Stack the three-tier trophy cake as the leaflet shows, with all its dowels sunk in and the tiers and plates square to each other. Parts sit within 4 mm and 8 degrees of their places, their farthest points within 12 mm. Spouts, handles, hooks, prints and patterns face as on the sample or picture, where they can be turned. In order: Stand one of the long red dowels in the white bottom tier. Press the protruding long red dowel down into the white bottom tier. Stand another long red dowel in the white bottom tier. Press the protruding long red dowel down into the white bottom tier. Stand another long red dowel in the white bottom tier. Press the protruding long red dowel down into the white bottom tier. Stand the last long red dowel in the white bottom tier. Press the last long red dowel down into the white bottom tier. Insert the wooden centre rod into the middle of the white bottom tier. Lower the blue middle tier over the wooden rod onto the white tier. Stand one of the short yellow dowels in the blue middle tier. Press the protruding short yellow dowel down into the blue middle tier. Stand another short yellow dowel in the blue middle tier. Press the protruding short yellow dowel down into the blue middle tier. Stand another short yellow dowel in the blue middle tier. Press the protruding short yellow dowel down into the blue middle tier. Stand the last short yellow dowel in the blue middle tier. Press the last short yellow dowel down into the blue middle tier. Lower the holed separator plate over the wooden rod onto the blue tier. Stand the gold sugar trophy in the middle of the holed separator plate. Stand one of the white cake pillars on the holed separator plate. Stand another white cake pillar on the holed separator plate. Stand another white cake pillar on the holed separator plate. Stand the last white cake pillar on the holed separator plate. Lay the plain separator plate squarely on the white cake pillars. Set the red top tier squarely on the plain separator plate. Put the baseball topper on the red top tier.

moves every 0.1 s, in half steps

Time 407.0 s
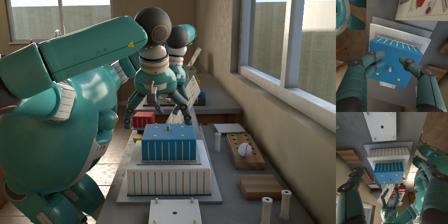C514 R493549424500591543400500500126t500428645i512571647m488571647e425521378 L496561494488599498598512518031t500524646i512477646m488476647e510503570

B457484558
B463486551
B473491537
B487496519
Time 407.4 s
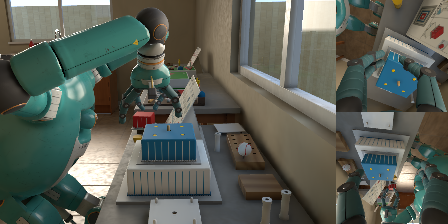C514 R488548435494591542401501485126t500428645i512571647m488571647e429521380 L481561504489599496594512533031t500524646i512477646m488476647e484503583

hold
hold
hold
hold
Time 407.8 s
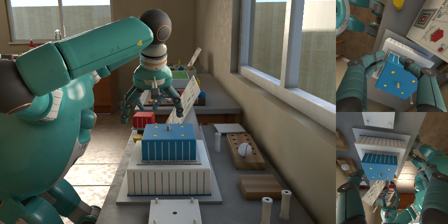C514 R489549436494591542401500484126t500428645i512571647m488571647e429521380 L481561505489599496593512533031t500524646i512477646m488476647e483503583

hold
hold
hold
R504512495498502499500t500494498i500506498m500506498
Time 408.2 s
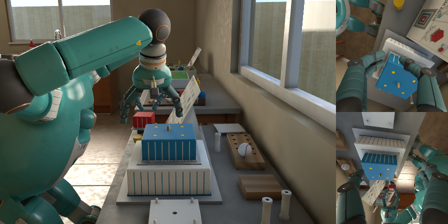C514 R489548436494591542401500484126t500428645i512571647m488571647e429521380 L481561505489599496593512533031t500524646i512477646m488476647e483503583

R506526490494502500500t500490496i500510496m500510496
R511548483487504499500i500509496m500509496
R518566477484506498500
R522580472479508498500
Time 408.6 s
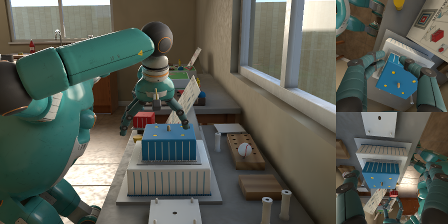C514 R491558432496594535401500487126t500419642i512580643m488580643e429521379 L481561505489599496593512533031t500524646i512477646m488476647e483503583

R523588468477508499500
R524590467477508497500
R524590467477508497500
R523588468477508497500
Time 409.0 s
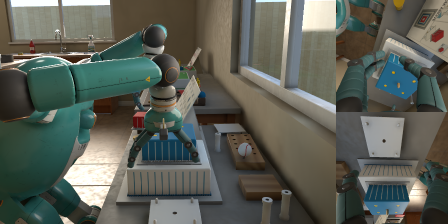C514 R497578425498598518400499494126t500418641i512581643m488581643e431525379 L481561505489599496593512533031t500524646i512477646m488476647e483503583

R523586470477508497500
R521576474480508496500
R517562479484506498500
R510542485489504500500
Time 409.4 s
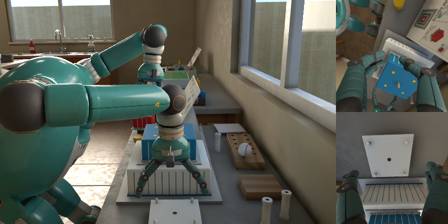C514 R501595419500600504400500499126t500418641i512581643m488581643e436530380 L481561505489599496593512533031t500524646i512477646m488476647e483503583

R506526490494504500500
R504512495496502499500
hold
R500500500
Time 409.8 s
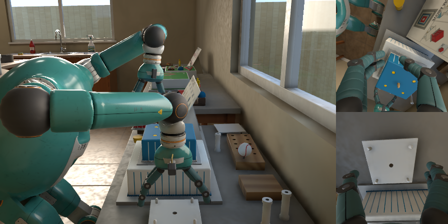C514 R502599417501600501400501501126t500418641i512581643m488581643e437532380 L481561505489599496593512533031t500524646i512477646m488476647e483503583

hold
R500502500
R500510500e500498500
R503522499e504498501
R503528499
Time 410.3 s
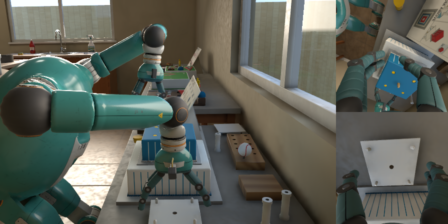C514 R503602417501600501400501501126t500418641i512581643m488581643e438532380 L481561505489599496593512533031t500524646i512477646m488476647e483503583

R503532499
R500528500
R500522500
R499512502
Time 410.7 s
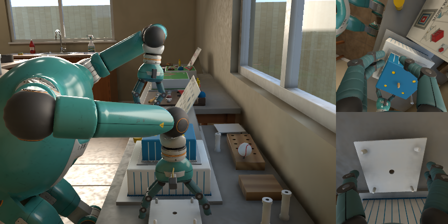C514 R503607417500600501400500501126t500418641i512581643m488581643e439533380 L481561505489599496593512533031t500524646i512477646m488476647e483503583

hold
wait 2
R501500498t500508504i500492504m500491504 Lt500509500i500491500m500492500
Ri500488504m500488504 Lt500517500i500483500m500483500
Lt500524500i500476500m500476500
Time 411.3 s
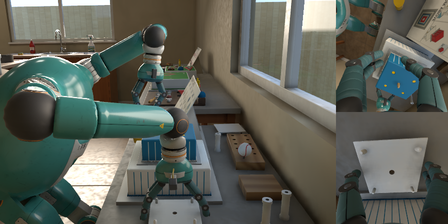C514 R503607417501600501400501501126t500423644i512575645m488575645e439534380 L481561505489599496593512533044t500531646i512470647m488470647e483503583

Rt500502501i500497501m500497501 Lt500527500i500473500m500473500
Ri500498500m500498500 Lt500528500i500473500m500472500
Rt500501500 Lt500523500i500476500m500478500
Rt500504500 Lt500514500i500483499m500483499
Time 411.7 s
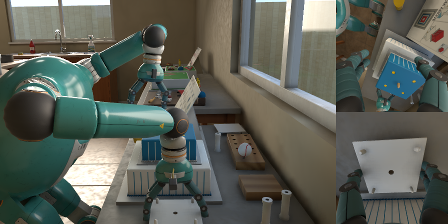C514 R503607417501600501400501501126t500425645i512570646m488570646e439534380 L481561505489599496593512533109t500564646i512438647m488438647e483503583

Rt500503502i500498501m500498501 Lt500509499
Rt500506503i500495502m500495502 Lt500506499
Rt500509504i500492503m500492503 Lt500503499
Li500499500
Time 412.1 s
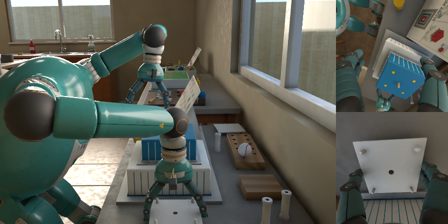C514 R503607417501600501400501501125t500427646i512569647m488569647e439534380 L481561505489599496593512533126t500573645i512429646m488429647e483503583

R500500500t500509503 Lt500499500
hold
R500498500
R500486500
R500470500
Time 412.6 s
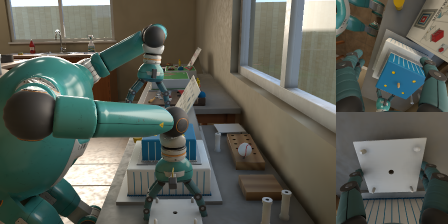C514 R503606417501600500400501501124t500427646i512569647m488569647e438533380 L481561505489599496593512533126t500573645i512429646m488429647e483503583

R500444504
R499422513
R499410523
R499406534
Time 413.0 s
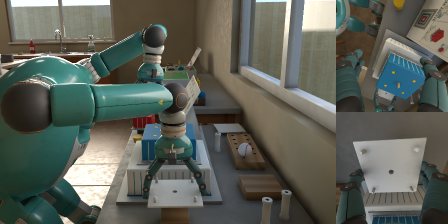C514 R503591420501600501400501501124t500427646i512569647m488569647e438530380 L481561505489599496593512533126t500573645i512429646m488429647e483503583

R498406542
R499408547
R499412551
R499416558500502500500e540486523
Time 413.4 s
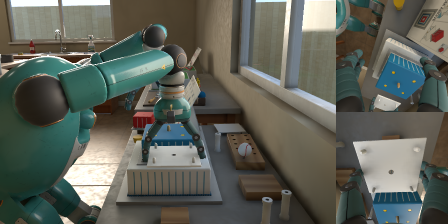C514 R502570430501600501400501501124t500427646i512569647m488569647e444527384 L481561505489599496593512533126t500572645i512429646m488429647e483503583

R497434572e550484531
R495454588
R497478598
R496496602
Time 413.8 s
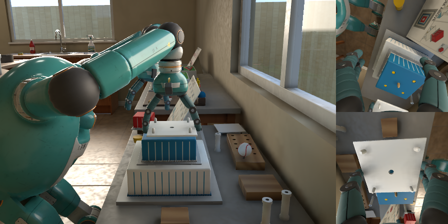C514 R501560448501600500400501502124t500427646i512569647m488569647e457525392 L481561505489599496593512533126t500572645i512429646m488429647e483503583

R495508604e560500550
R495514599e552486553
R496516587e543484549
R498516570
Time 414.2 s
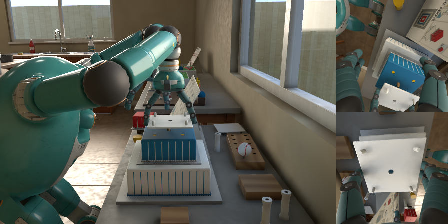C514 R500562469501600500400501502124t500427646i512569647m488569647e469524404 L481561505489599496593512533126t500572645i512429646m488429647e483503583

R498516549
R499510530
R499504514
hold
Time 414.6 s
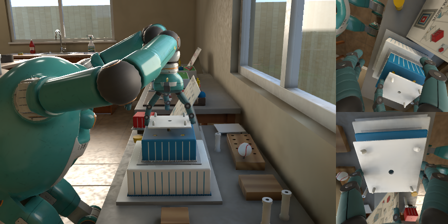C514 R500564477501600500400501502124t500427646i512569647m488569647e474524409 L481561505489599496593512533126t500572645i512429646m488429647e483503583

hold
hold
hold
R496504499
R494508500
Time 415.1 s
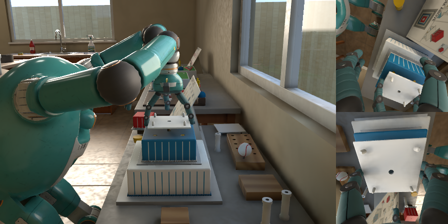C514 R499565477501600501400501502124t500427646i512569647m488569647e473525409 L481561505489599496593512533126t500572645i512429646m488429647e483503583

R496510500
R498508499
R500510500
R500512500
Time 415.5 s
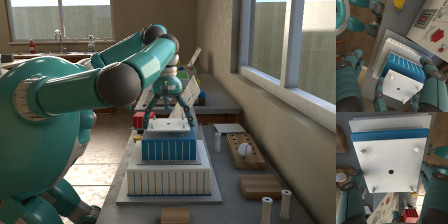C514 R499567477501600500400501502124t500427646i512569647m488569647e473526408 L481561505489599496593512533126t500572645i512429646m488429647e483503583

R500514500
R500512500
R500508500
R500502500
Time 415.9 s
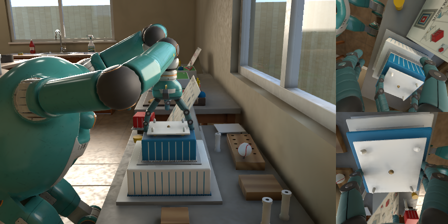C514 R499570477501600501400501502124t500427646i512569647m488569647e473527408 L481561505489599496593512533126t500572645i512429646m488429647e483503583

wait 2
R500498500t500504501i500496501m500496501
Rt500501500i500500501m500500501
R500496500t500499500i500502500m500502500
R501494498t500497499i500503500m500503500
R501488498t500496498i500503499m500503499
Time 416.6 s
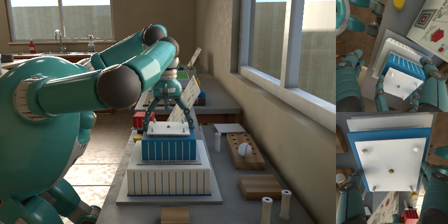C514 R499569477501600501400501502126t500425646i512571647m488571647e473527408 L481561505489599496593512533126t500572645i512429646m488429647e483503583

R500480500t500492496i500509496m500509496
R500470500i500509496m500509496
R500466500m500508496
R500470500i500504498
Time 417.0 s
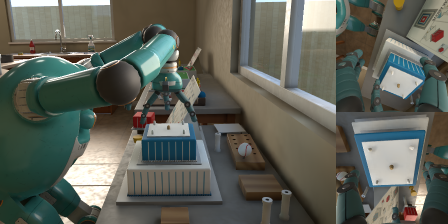C514 R499563477501600501400501502126t500418642i512579644m488579644e473524408 L481561505489599496593512533126t500572645i512429646m488429647e483503583

R499480502
R500490500i500501499
hold
R500500500
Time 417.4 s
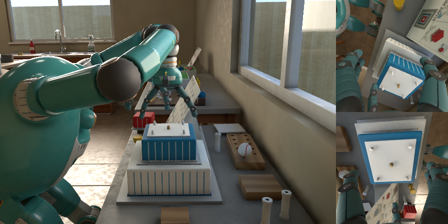C514 R499560477501600501400501501126t500417642i512581643m488581642e473523409 L481561505489599496593512533126t500572645i512429646m488429647e483503583

hold
R499500497501500498500t500507504i500496503m500495503 L499500502t500495500i500505500m500504500
R495498485503502499500i500490504 L497506507497508501500t500487500i500512500m500512500
R488494470507506499500t500507503i500495503m500494503 L493516517494518500500i500512500m500512500
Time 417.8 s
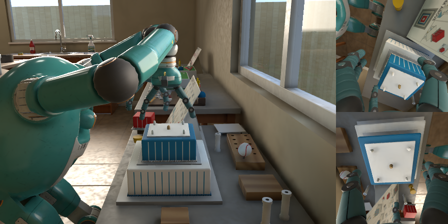C514 R498560475501600502400501503126t500423645i512576645m488578645e472523407 L480562506488599495595513529110t500564646i512437647m488437647e483503584

R479488444512510498500t500504501i500495502m500494502e442494436 L490528530487530499500t500491500i500512500m500511500
R469484421516514498500i500497501m500495502 L486538542485540500500t500494500i500512500m500511500
R464482408520516497500t500501500 L483544549482548501500t500495500i500512500m500512500
R462480401521516496500t500502500m500498500 L481546553480552501500t500495500i500512500m500511500
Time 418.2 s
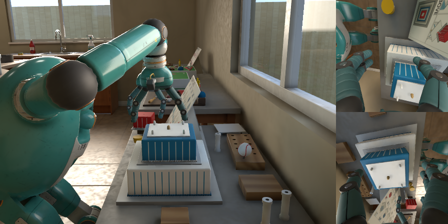C514 R491556457505599515401503514126t500426645i512572647m488573647e454522391 L477571515485598487599515496088t500556646i512451647m488450647e483511597

R463480399521516496500t500505502i500494502m500493502 L482548555480554501500t500494500i500512500m500511500
R460480400522518498500t500501500i500499500m500499500 L481548553480554501500t500492500i500511500m500511500
R460480400522518498500 L481548553480552501500t500491500i500505500m500505500
R462478401521518496500i500502499 L481548553480552501500t500491500i500504500m500505500
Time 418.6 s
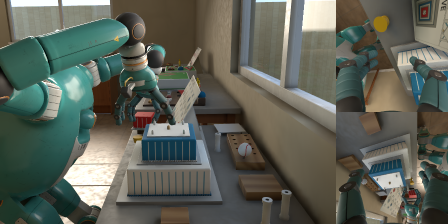C514 R483552436511595531404502527125t500428646i512570647m488570647e421518379 L473581527478595479589511456069t500547646i512461647m488460647e480523613

R468482412519516497500e381482502 L483548553480554501500t500491500e471540562
R473486427516512498500e414496504 L483548553480552501500t500501500i500503500e468534554
R480490447512508498500e444498506 L483542547482548501500t500489499i500511499m500512499
R487494467504506500500 L487534538485540500500t500499500i500501500m500501500
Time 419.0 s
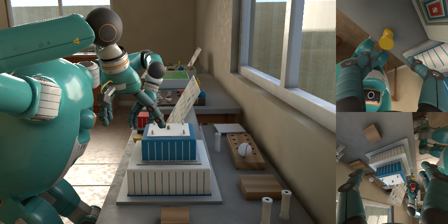C514 R478548422516590540406501535126t500428646i512571647m488571647e400515380 L469591538469592476566503425055t500540646i512467646m488467647e473531625

R493498484502504501500 L491526529489528500500t500486498i500508499m500509499
L495516517493518501500t500500501i500495500m500495500
L497508507497510501500t500501500
hold
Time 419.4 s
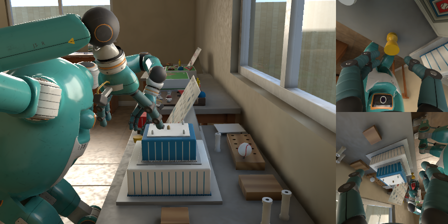C514 R477548421516590540407501536126t500428646i512571647m488571647e398515380 L468594541466591476557500418055t500537646i512465646m488465646e470534628

hold
hold
L501514498t500496500i500504500m500504500
L501528498t500495500i500505500m500505500
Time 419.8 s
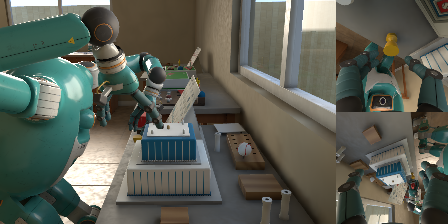C514 R477548421516590540407501536126t500428646i512571647m488571647e398515380 L468596541466591476557500418055t500537645i512465646m488465646e470535628

L500538500t500495500
L500538500t500495500i500505500m500505500
L500534500t500495500i500505500m500505500
L500526500501500498500t500495500m500505500
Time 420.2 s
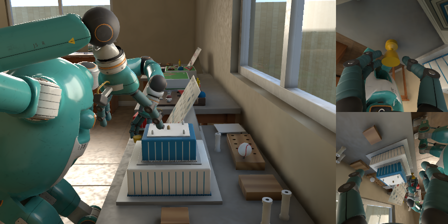C514 R477548421516590540407501536126t500428646i512571647m488571647e398515380 L468603541465591476557500418043t500531646i512471646m488470647e471539628

L500514500t500495500i500505500m500505500
L500506500t500495500i500504500m500505500
Lt500495500i500504500m500505500
Lt500495500i500504500m500505500
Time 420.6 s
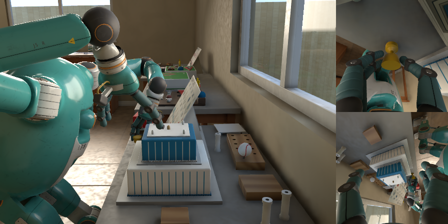C514 R477548421516590540407501536126t500428646i512571647m488571647e398515380 L468605541466591476557500418032t500525645i512475646m488476647e471540628

Lt500495500i500504500m500505500
Lt500499500i500504500m500501500
Li500504500
L500496500t500501500i500504501
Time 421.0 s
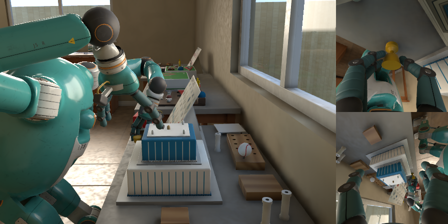C514 R477548421516590540407501536126t500428646i512571647m488571647e398515380 L468605541466591476557500418029t500524646i512479647m488477647e471540628

L500486500t500496499i500501500m500503499
L501470498t500492498i500502499m500505499
L503446493t500493498i500501499m500504499
L509426484t500494498i500503498m500505499e508460486
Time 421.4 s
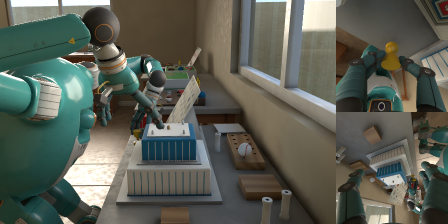C514 R477548421516590540407501536126t500428646i512571647m488571647e398515380 L468596540466591476557500418028t500522645i512478647m488477647e471537627

L518420466t500494498i500504498
L524420449i500505498m500506498
L528424440500500500500t500493498i500505499m500507498
L530426435
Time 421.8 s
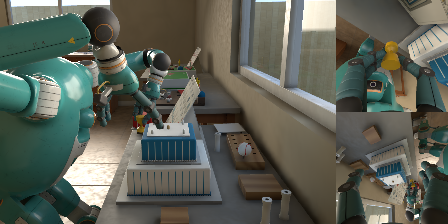C514 R478548421516590540407500536126t500428646i512571647m488571647e398514380 L474579529466591476557500418027t500522645i512479646m488477646e478529618

L531428433501500498500m500506499
L532430435
L532430435e524462430
L533428434
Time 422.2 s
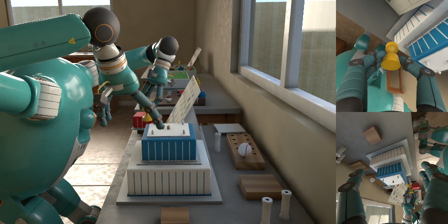C514 R478549421516590540407501536126t500428646i512571647m488571647e398515380 L481563514467592477557500418027t500522645i512479646m488477647e485522603

L531428433501500498500
L532432431
L537452424499500497500
L542472418
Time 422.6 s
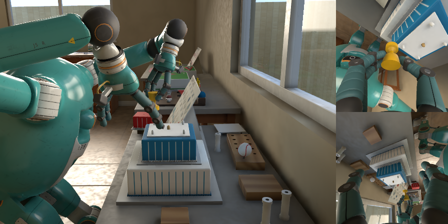C514 R477548421516590540407501536126t500428646i512571647m488571647e398515380 L488551498468592477557500418027t500522645i512479646m488477647e488515585

L543494414501500498500
L543508414
L537518424
L531520439
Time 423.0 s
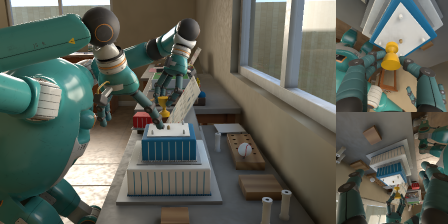C514 R477548421516590540407501536126t500428646i512571647m488571647e398515380 L497553480468592479557500418027t500522645i512479646m488477647e488516563

L523516460
L514510475
L507504488
hold
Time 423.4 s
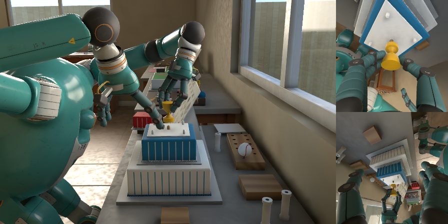C514 R477548421516590540407501536126t500428646i512571647m488571647e398515380 L499555475469592478557500418027t500522645i512479646m488477647e488517555

L500500500499500497500
hold
hold
L502504501501500503500
